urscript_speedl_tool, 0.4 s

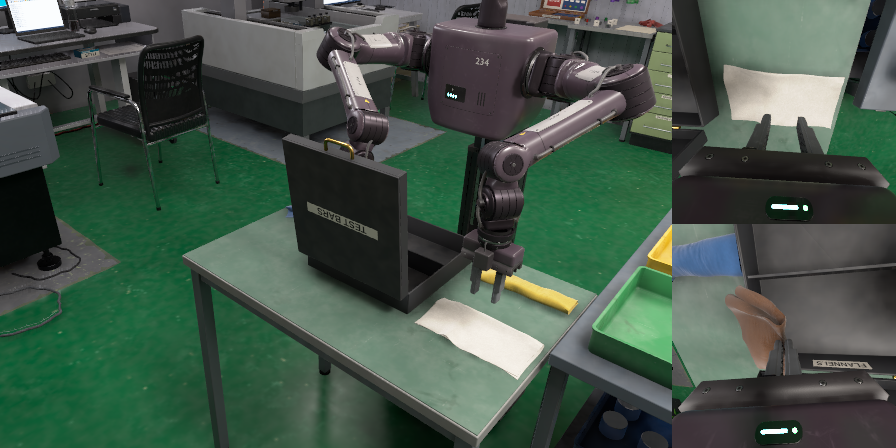R 25 699 1234, -13 99 10, 76 16 -63, 3. L 315 682 953, 0 100 0, 73 0 -68, 37. Base. Camera 797, 1 48 88, 100 -1 0

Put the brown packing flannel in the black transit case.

speedl(in_tool([-0.001, 0.039, 0.008, 0.06, -0.01, 0.00]), a=5) # right
rq_move(252) # right
speedl(in_tool([0.000, 0.000, 0.000, 0.00, 0.00, 0.00]), a=5) # left
rq_move(169) # left
set_base([0.000, 0.000, 0.000])
